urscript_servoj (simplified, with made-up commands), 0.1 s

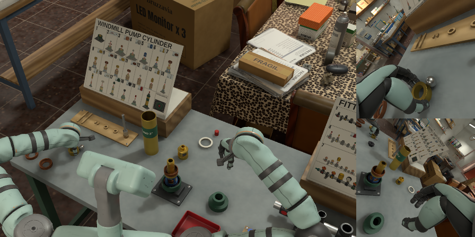R joints 111 117 -49 125 144 -94 52, 419 -302 240, 0 0 -100, 94 35 0, 33, tips 13 17 104, 20 62 106, 5 62 105. L joints 113 77 -95 108 90 -90 122, 617 289 19, 0 0 -100, -84 -55 0, 37, tips 13 -16 104, 20 -65 105, 5 -65 105. Torso joints 100. Base. Camera -414 -245 1214, 72 8 -69, 10 -100 -1
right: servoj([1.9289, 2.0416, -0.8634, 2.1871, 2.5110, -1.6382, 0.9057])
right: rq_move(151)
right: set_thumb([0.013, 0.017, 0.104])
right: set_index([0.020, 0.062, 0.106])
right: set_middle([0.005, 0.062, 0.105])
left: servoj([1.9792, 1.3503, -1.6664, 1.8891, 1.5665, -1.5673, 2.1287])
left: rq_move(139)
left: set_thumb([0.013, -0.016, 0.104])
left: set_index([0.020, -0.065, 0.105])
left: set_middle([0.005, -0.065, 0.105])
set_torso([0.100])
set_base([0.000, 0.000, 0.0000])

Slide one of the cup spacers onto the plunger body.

right: servoj([1.9292, 2.0432, -0.8636, 2.1878, 2.5117, -1.6374, 0.9047])
right: rq_move(150)
right: set_thumb([0.013, 0.016, 0.104])
left: servoj([1.9998, 1.3579, -1.6587, 1.8907, 1.5950, -1.5878, 2.1213])
left: rq_move(190)
left: set_thumb([0.013, -0.025, 0.103])
left: set_index([0.019, -0.058, 0.104])
left: set_middle([0.005, -0.058, 0.104])
set_base([0.000, 0.000, 0.0002])
